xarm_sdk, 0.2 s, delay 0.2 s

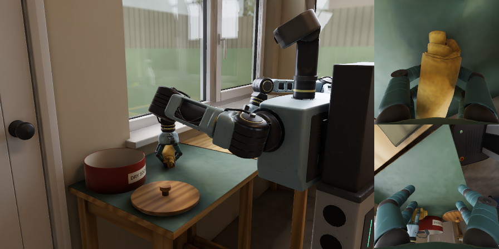R 365 -136 121, 10 36 -93, -96 29 1, 80, tips 18 -48 131, 19 48 131, -19 48 131, -19 -48 131. L 572 103 16, 0 0 -100, 46 89 0, 13, tips 18 18 127, 19 -11 125, -19 -12 126, -19 13 126. Base. Camera -380 834 466, 73 -64 -24, -66 -75 -1
right.set_servo_cartesian([364.9, -136.0, 121.4, 179.6, 21.8, -106.7])
right.set_gripper_position(612)
right.move_thumb(18.5, -48.3, 131.4)
right.move_index(18.6, 48.3, 131.1)
right.move_middle(-18.6, 48.3, 131.2)
right.move_ring(-18.6, -48.2, 131.3)
left.set_servo_cartesian([571.8, 102.7, 15.8, 179.8, -0.2, 152.7])
left.set_gripper_position(99)
left.move_thumb(18.2, 18.2, 127.1)
left.move_index(18.6, -11.1, 125.5)
left.move_middle(-18.6, -11.9, 126.0)
left.move_ring(-18.6, 13.0, 126.3)
base.move(0.0, 0.0, 0.0)

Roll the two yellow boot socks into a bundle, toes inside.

right.set_servo_cartesian([364.9, -136.0, 121.3, 179.6, 21.8, -106.8])
right.set_gripper_position(615)
right.move_thumb(18.5, -48.8, 131.3)
right.move_index(18.6, 48.5, 131.1)
right.move_middle(-18.6, 48.5, 131.1)
right.move_ring(-18.6, -48.5, 131.2)
left.set_servo_cartesian([572.0, 102.9, 15.1, 179.8, -0.2, 152.7])
left.set_gripper_position(397)
left.move_thumb(18.2, 35.2, 131.2)
left.move_index(18.6, -35.8, 131.2)
left.move_middle(-18.6, -35.7, 131.2)
left.move_ring(-18.6, 35.6, 130.8)
base.move(-0.1, 0.0, 0.0)
